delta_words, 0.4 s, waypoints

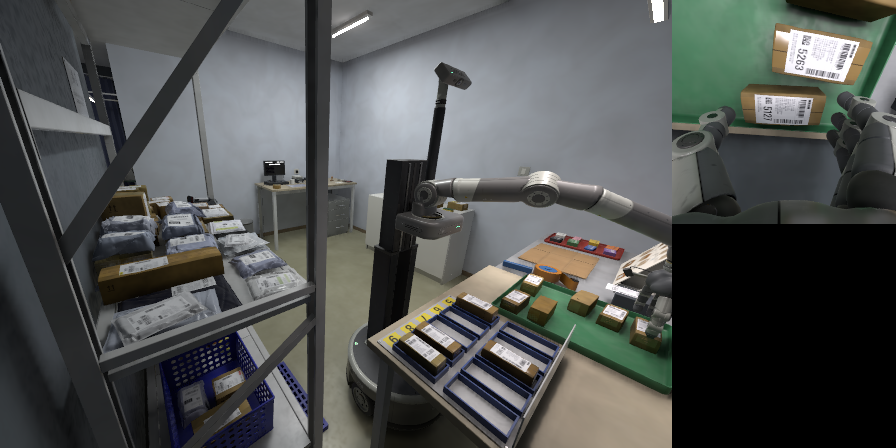R 1044 510 658, 0 100 0, 78 0 63, 134, tips 0 -80 176, 30 78 178, 0 78 178, -30 78 178. Base. Camera 1434, 1 31 95, 100 -3 0

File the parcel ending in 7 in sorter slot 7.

R down 35 near 1 tipaway 0 open 1t500500500i500500500m500500500r500500500 B500500500
